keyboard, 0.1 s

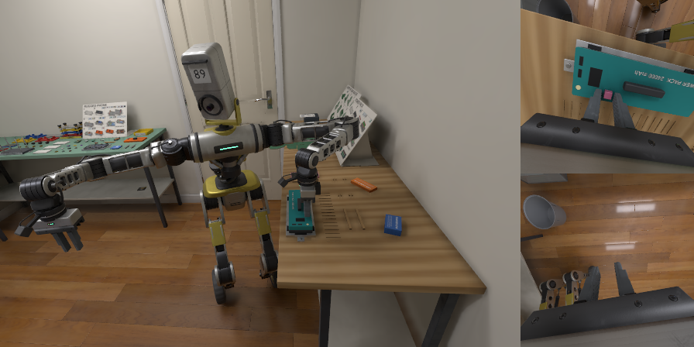R -623 502 579, 0 100 0, -100 0 -7, 27. L 120 552 741, 0 100 0, 10 0 99, 22. Base. Camera 612, -4 46 89, 100 9 0

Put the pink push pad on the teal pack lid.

L> r8 w1 z6
